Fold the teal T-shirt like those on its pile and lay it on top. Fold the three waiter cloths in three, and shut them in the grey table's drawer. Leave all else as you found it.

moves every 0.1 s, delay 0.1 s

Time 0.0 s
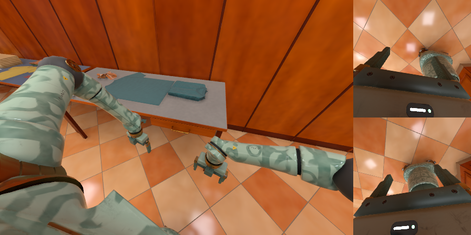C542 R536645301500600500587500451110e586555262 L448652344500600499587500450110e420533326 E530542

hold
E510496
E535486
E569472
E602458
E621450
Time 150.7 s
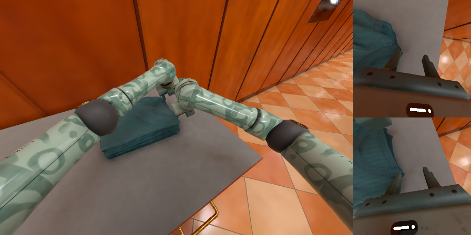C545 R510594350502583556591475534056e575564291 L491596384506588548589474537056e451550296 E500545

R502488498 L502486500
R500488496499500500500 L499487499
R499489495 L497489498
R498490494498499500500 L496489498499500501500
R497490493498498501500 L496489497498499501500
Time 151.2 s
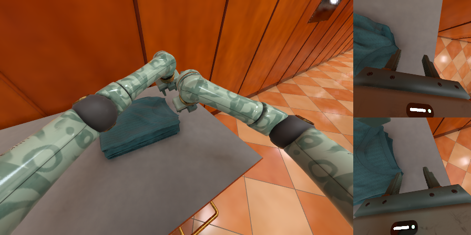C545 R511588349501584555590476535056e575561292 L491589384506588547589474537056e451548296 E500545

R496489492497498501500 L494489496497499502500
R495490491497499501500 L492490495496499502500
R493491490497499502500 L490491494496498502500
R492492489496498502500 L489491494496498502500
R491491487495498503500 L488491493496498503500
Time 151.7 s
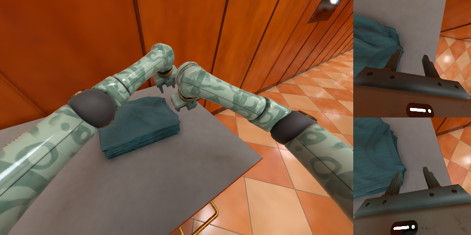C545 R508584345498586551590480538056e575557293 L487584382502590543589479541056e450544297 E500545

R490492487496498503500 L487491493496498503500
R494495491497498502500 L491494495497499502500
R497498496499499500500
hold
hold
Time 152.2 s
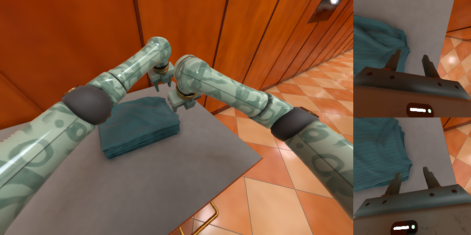C545 R505582341494588546589484542056e574556294 L483582380499592538589484543056e450543297 E500545

hold
B496500502
B490499505
B482497510
R500498498 B474496514
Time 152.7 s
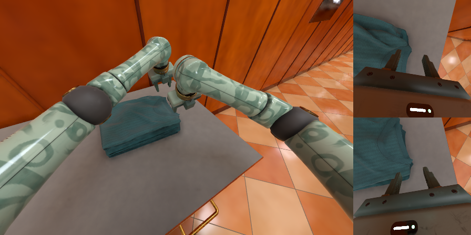C545 R505582341494588546589484542056e574556295 L483582380499593538589484543056e450543298 E500545

B466495517
B459495520
B453494524
B447492527
B442491530
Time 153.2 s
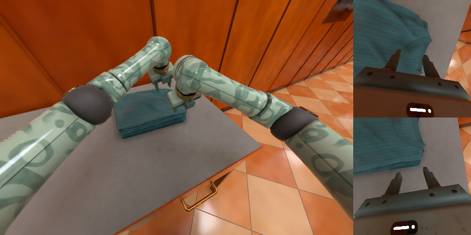C545 R505582341494588546589484542056e574556294 L483582380499593538589484543056e450543297 E500545

B438490533
B434490535
B430489536
B428489537
B427488538
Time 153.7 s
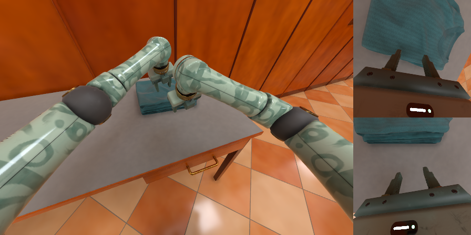C545 R505582341494588546589484542056e574556294 L483582380499592538589484543056e450543297 E500545

B426488538
B426489538
B427489538
L500499499 B429489537
B432489536
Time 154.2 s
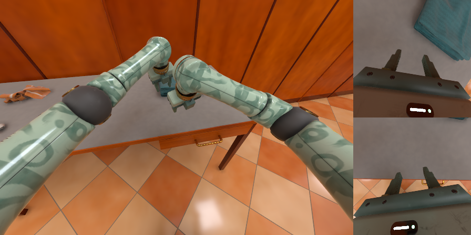C545 R505582341494588546589484542056e575556297 L483582380499592538589484543056e451543301 E500545

B435490534
B439491532
B444492529
B450493526
B456493522
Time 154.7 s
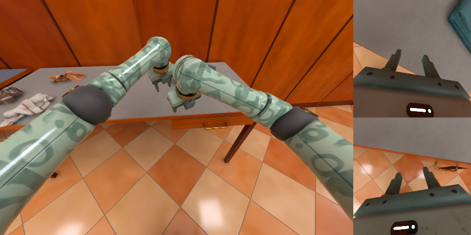C545 R505581341494588546589484542056e574556294 L483582381499592538589484543056e450543297 E500545

B462494519
B469496516
B477497512
B484498508
hold
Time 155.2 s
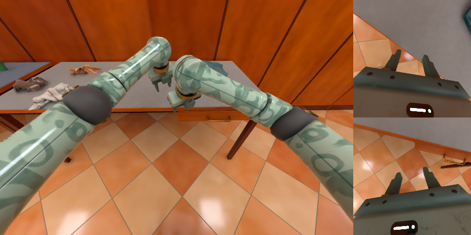C545 R505582341494588546589484542056e574556294 L483582380499592538589484543056e450543298 E500545

hold
hold
hold
hold
hold
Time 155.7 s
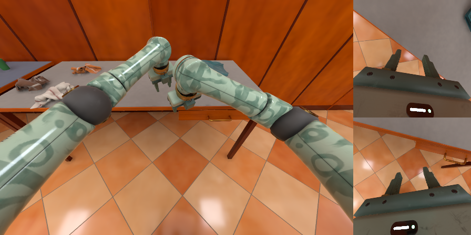C545 R505581341494588546589484542056e574556294 L483582380499592538589484543056e450543297 E500545

hold
R506501498500499499500 L495498495500501500500
R513503495500497497500 L490495490500503501500
R518504494500496496500 L486494487499504501500
R519505494500496495500 L486494486499504501497
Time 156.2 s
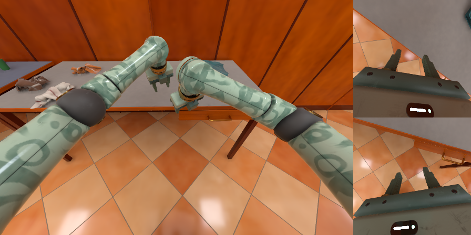C545 R511583339496589546587481545056e578556293 L479580377499593538591485539056e442546297 E500545

R522506495500496495500 L484494484498505501497
R523507494500496494500 L482494482498505501500
R525508494500495493500 L481493480498505501500
R526509494501494493500 L480493478498506501500
R527510494501494493500 L479492476498506502500
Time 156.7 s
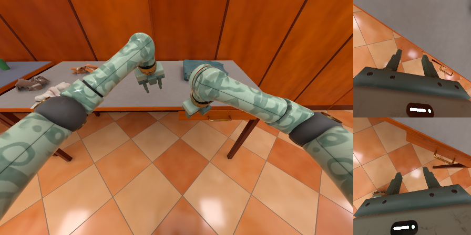C545 R522587337501588547580472552056e588558289 L470577368501593536594487531053e427550296 E500545

R527510495501493492500 L478492475498506502500
R527511495502493491500 L477493474498506502500
R527512496503493491500e519511487 L477494473498506501497
R527513497503492491500e519513485 L477494471498506501500
R527513498504492490500 L477494470498506502500
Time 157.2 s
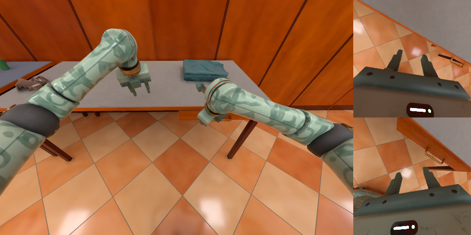C545 R536593335507586550568459561056e598563283 L459574354502594534597491521050e410551291 E500545

R526514499505491490500 L477496469498505502500
R524515500505491490500 L477497468498505502500
R523516501505491490500 L478498468497505502500
R522516501506491490500 L478498467497505501497
R521516502507490491500 L479498467498504501500
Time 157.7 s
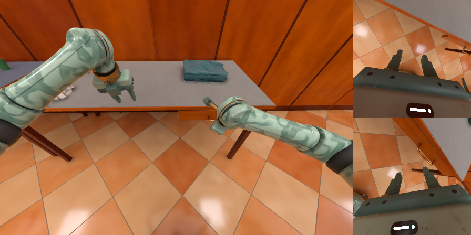C545 R548601335513579560548442566056e607568274 L447572338502595531599494512049e393550282 E500545

R520515504508490491500 L480498467498504501500
R519515505508490491500 L481498467498504502500
R518516505508490492500 L481499468498503502500
R517516505508490493500 L482499469498503501500
R516516506509490493500 L484499470498503501500e481497478
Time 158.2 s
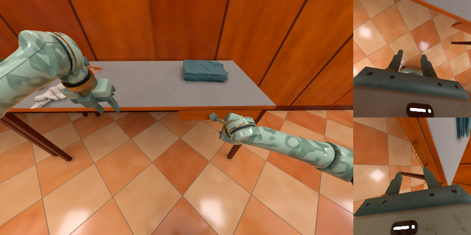C545 R558610338512568572527428564056e616570264 L437572322501596529600497506047e380547270 E500545

R514515507509491494500 L485499471498503501500e483498479
R513514508509492494500 L486499472498502501497
R511514507508492495500 L487499473498502501500
R509513506508492495500 L488499475
R508512506507492496500 L490499477499501501500
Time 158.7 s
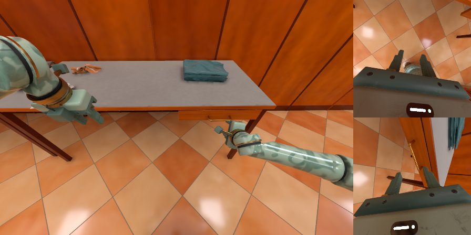C545 R564618342506555583509417555056e620570258 L430571308500596527600499502044e372544259 E500545

R507510507506493497500 L491499480499501501500
R506509506506494497500 L492499482
R505508505505495498500 L493500485499501500500
R503505503503497499500 L496500490
hold
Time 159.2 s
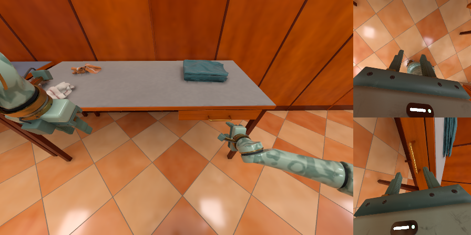C545 R567622345500547588500412547056e621571255 L426571299500596526600500500044e368543251 E500545

hold
hold
R500501504500500500497
R501503509501500500493
R502504514
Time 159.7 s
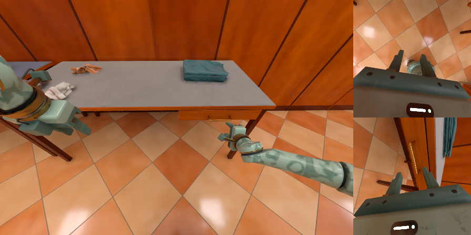C545 R567623346500547588500412547049e621572256 L426571299500597526600500500044e368542251 E500545

R503505517500500500495
R503506520
R503508521500500500497
R502509522e489501513
R502510523500500500497
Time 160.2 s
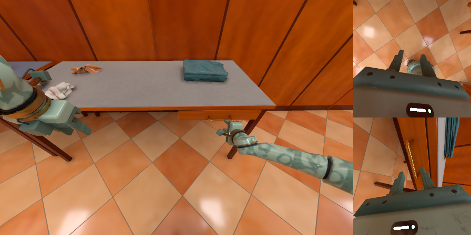C545 R568627357500547588500412547041e616573261 L426571299500597526600500500044e368543251 E500545

R501510524
R500512523
R500511522
R500510521
R500509519
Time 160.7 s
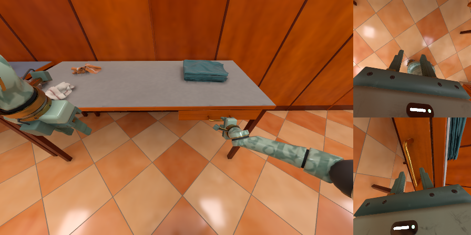C545 R569634371500547588500412547038e608576268 L426571299500597526600500500044e368543251 E500545

R500509516500500500497
R500508513
R500506511
hold
hold
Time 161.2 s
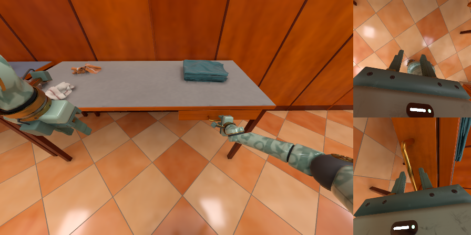C545 R569637376500547588500412547035e602578272 L426571299500597526600500500044e368543251 E500545

hold
hold
R500500500
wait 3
R500499499500500500483
hold
hold
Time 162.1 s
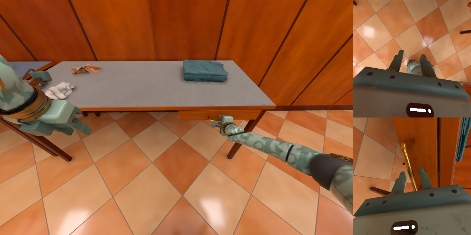C545 R569637376500547588500412547018e602578272 L426571299500597526600500500044e368543251 E500545

R500499500
R500499500500500500482
hold
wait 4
R500499497
R500499494
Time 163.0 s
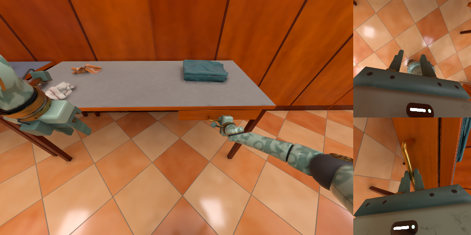C545 R569637376500547588499412547012e602578272 L426571299500597526600500500044e368543251 E500545

R500499490
R500499486
R500499484
R500498483
R500498482
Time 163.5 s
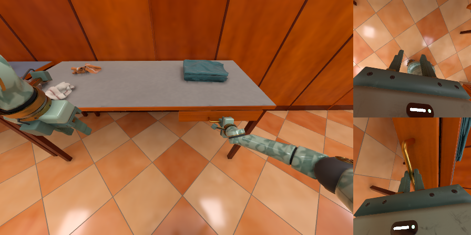C545 R569637371500547588499412547012e605578269 L426572299500597526600500500044e368543251 E500545

R500498482e511498492
R500499481
R500499480
R500499479
R500499478
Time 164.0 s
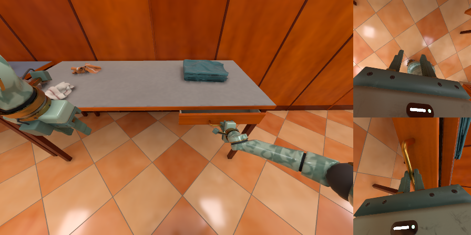C545 R569637363500547588499412547012e610578264 L426571299500597526600500500044e368542251 E500545

R500499477
R500499477
R500499477
R500499477
R500499476
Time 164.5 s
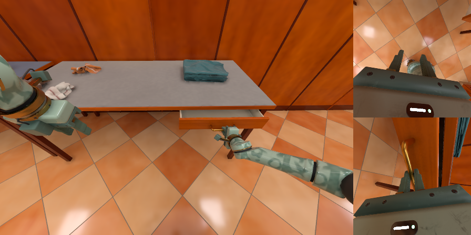C545 R569637353501547588499412547012e615578258 L426571299500597526600500500044e368542251 E500545

R499499476
R499499477
R499499477e509496490
R499499477
R499499477
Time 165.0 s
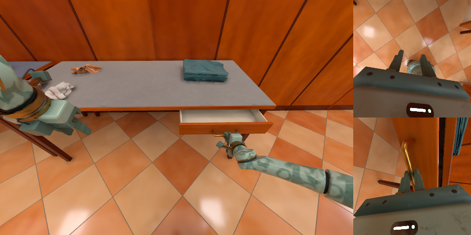C545 R569637344501547588499412547012e619578253 L426571299500597526600500500044e368542251 E500545

R499499478
R499499479
R499499480
R499499480
R499499481
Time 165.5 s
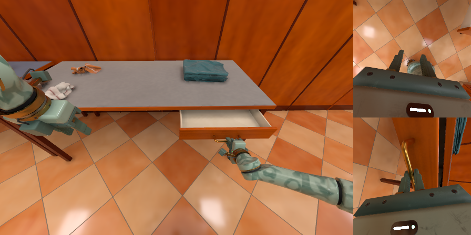C545 R569637335501547588499412547012e621577248 L426571299500597526600500500044e368542251 E500545

R499499482
R499499484
R499499485
R499499486
R499499487
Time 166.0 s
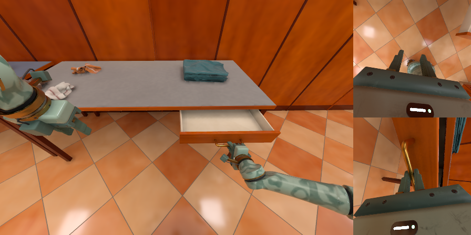C545 R569637329501547588499412547012e623577245 L426571299500597526600500500044e368542251 E500545

hold
R498499493
hold
hold
R499499493
R499499490
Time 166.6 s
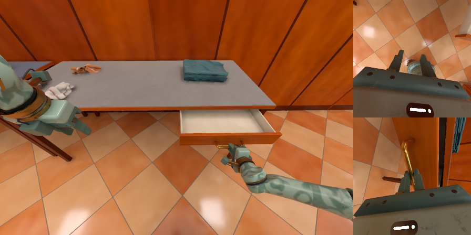C545 R569637327500547588499412547012e623577244 L426571299500597526600500500044e368542251 E500545

R499499488
R499499487
R499499487
R499499485
R499500484
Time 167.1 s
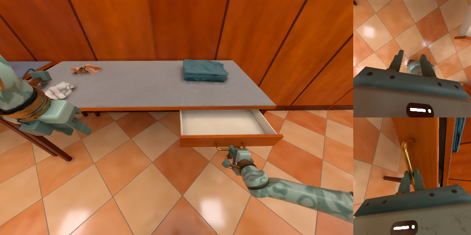C545 R570637323500547588499412547012e625577242 L426571299500597526600500500044e368542251 E500545

R499500483
R499500484e503496496
R499500483
R499500484
R499500484
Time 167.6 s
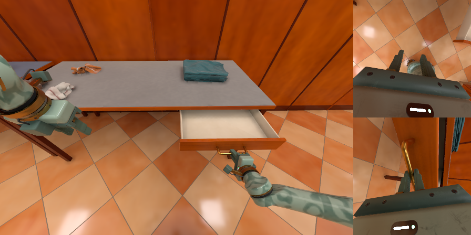C545 R570637317500546589499411546012e626576239 L426572299500597526600500500044e368543251 E500545

R499500485
R499500486
R499500488
R499500489
hold
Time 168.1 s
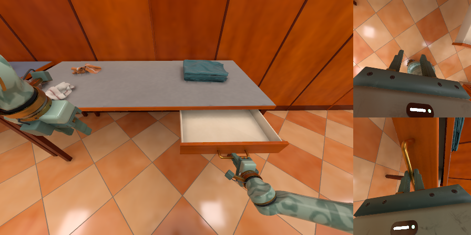C545 R570637313500546589499411546012e627575237 L426572299500597526600500500044e368543251 E500545

hold
hold
R499500492499500501504
R499500490
R499500487
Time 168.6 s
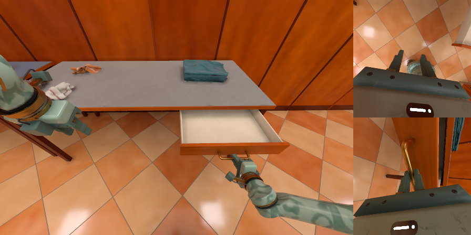C545 R570637311500546589499411546012e627575237 L426572299500597526600500500044e368543251 E500545

R499500486
R499500484
R499500483
R499500483
R499500484
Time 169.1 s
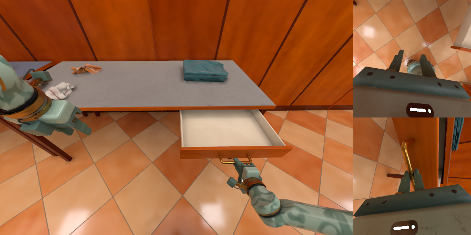C545 R570637305500546589499411546012e628575234 L426572299500597526600500500044e368543251 E500545

R499500485
R499500485
R499500486
R499500488
hold
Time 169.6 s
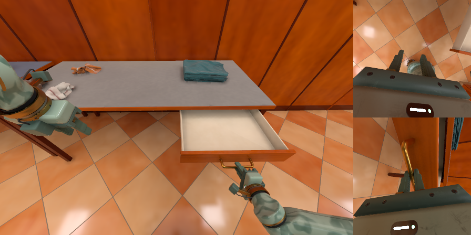C545 R570637301500546589499411546012e629574232 L426572299500597526600500500044e368543251 E500545

hold
hold
R499500492
R499500489
R499500487
R499500486
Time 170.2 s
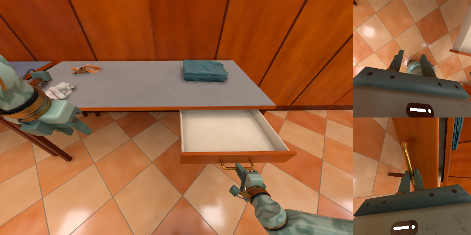C545 R570637300500546589499411546012e629574231 L426572299500597526600500500044e368543251 E500545

R499500485
R499500483
R499500483
R499500483
R499500484
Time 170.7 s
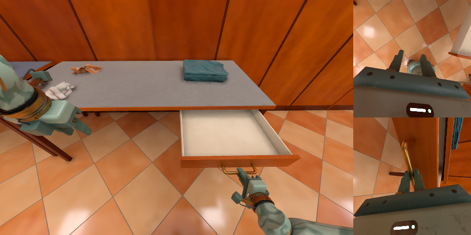C545 R570637294500546589499411546012e629573229 L426572299500597526600500500044e368543251 E500545

R499500485
R499500487
R499500488
hold
hold
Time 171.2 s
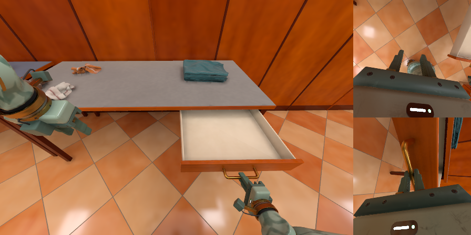C545 R570637290500546589499411546012e630573227 L426572299500597526600500500044e368543251 E500545

hold
R498500496499500501510
R498500497499500501521e500499503
R500500499
R501500501500500500507
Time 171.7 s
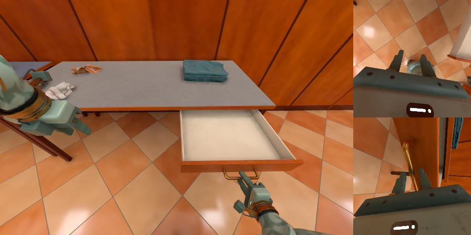C545 R570637289500547588500412547033e630573228 L426572300500597526600500500044e368543251 E500545

R500500500
R500499499
R500498496
R500496492500500500504
R500493485
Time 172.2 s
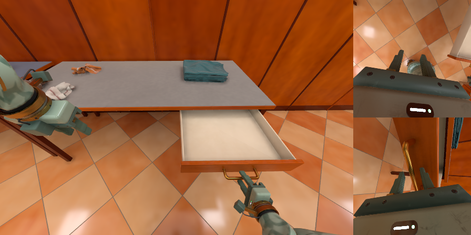C545 R570637289500547588500412547044e630572227 L426572299500597526600500500044e368543251 E500545

R500490479
R500487475
R500486474
R500491482
hold
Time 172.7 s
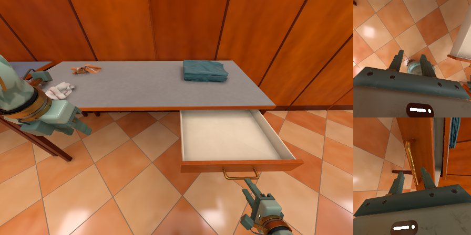C545 R570631277500547588500412547044e632569223 L426572300500597526600500500044e368543251 E500545

R500499500
hold
hold
R500496500 L500495499
R500490500e500493492 L500489499e500488497
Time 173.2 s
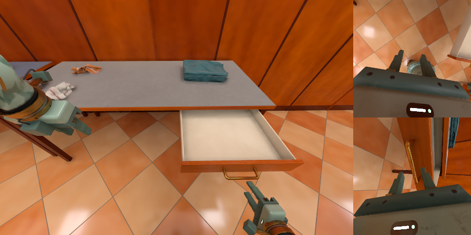C545 R570631277500547588500412547044e632568223 L426572299500597526600500500044e368542251 E500545

R500484500501500500500e499486486 L500483499e500479494
R500478498e498480484 L500477498501500500500e501472493
R500474498e499477485 L500473498e502471494
R500470500e501475486 L500470500e502469496
R500472500e500477488 L500473500e502472496
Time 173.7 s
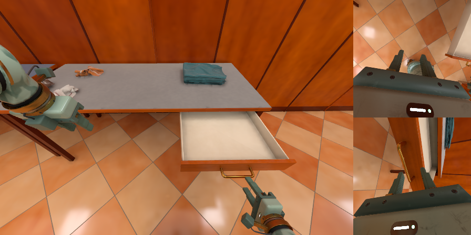C545 R570630282500546589500411546044e632568221 L426570304500596527600500500044e368539253 E500545

R500476500e499480489 L500476500e502475496
R500479499e499481490 L500478499e502477496
R500478499e499481491 L500478499e502476496
R500479500e499482492 L500480500e502477496
R500481500e498483492 L500481500e502479496
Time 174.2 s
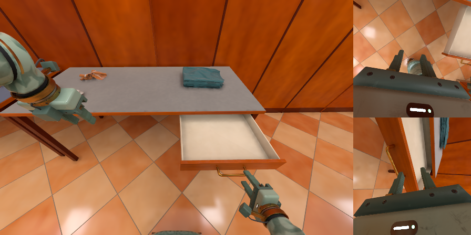C545 R570629287500546589500411546044e632569221 L426569310500596526600500500044e369537257 E500545

R500479500e498482491 L500479500e502478497
R500478499e499481491 L500478500e502476497
R500479499e498482491 L500479500e502477497
R500481500e498483491 L500480500e502478496
R500479500e498482490 L500479500e502476497
